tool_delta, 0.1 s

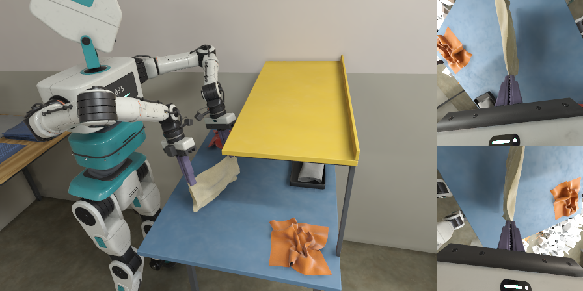R -156 678 880, 20 96 -18, 72 -27 -64, 2. L -12 678 1043, 21 96 -18, -72 27 64, 2. Base. Camera 841, -4 52 85, 100 9 0

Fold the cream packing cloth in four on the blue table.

R501500500500500500498 L500500500500500500498 B500500500
